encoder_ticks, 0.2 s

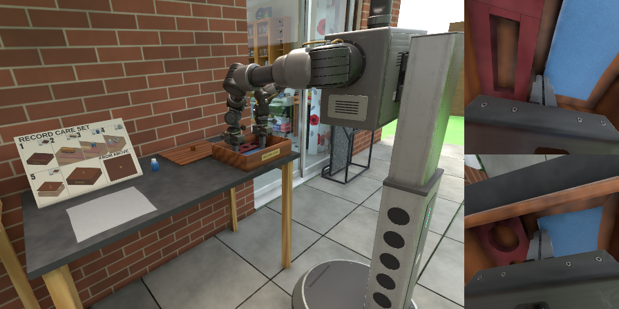R joints 87 -4 -128 52 -57 19 -115, 617 -82 28, 0 0 -100, -100 4 0, 2. L joints 87 0 -128 53 -56 19 58, 627 117 27, 0 0 -100, -100 4 0, 2. Torso joints 776. Base. Camera -289 925 491, 71 -61 -35, -67 -74 -7
3033,2005,594,2645,1399,2264,741,2,3035,2050,594,2655,1410,2259,2708,2,776,0,0,2048

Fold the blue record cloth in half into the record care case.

3034,2012,599,2657,1404,2254,745,18,3035,2050,594,2656,1410,2259,2708,18,776,0,0,2048
